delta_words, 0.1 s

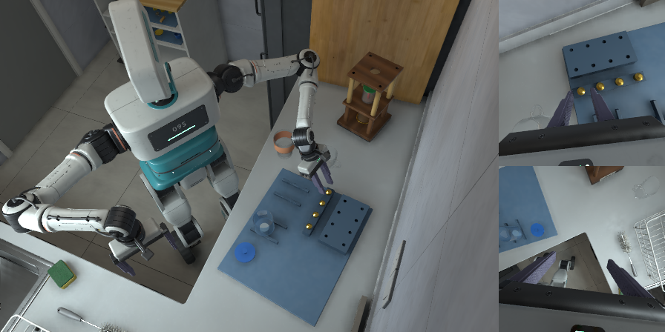R -391 1103 404, 0 100 0, -84 0 -55, 128. L 164 1355 759, 33 91 -26, -61 0 -79, 42. Base. Camera 2198, -8 84 54, 100 10 0

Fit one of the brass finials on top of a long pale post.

L right 2 down 3 near 1 B500500500
